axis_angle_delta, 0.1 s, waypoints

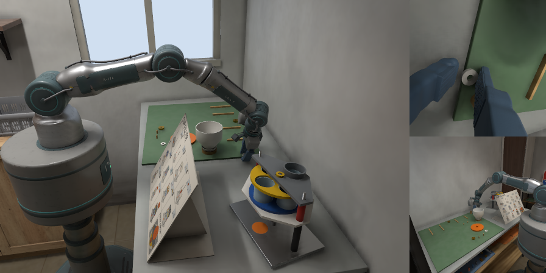R 733 67 22, -6 40 -91, 6 92 40, 27. Base. Camera 409 -1023 733, 12 86 -49, 99 -14 -1

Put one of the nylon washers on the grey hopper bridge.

position: -0.1 0.1 -0.2; rotation: -0.96 0.27 0.01 0.8; gripper: 1.5
base: 0.0 0.0 0.0
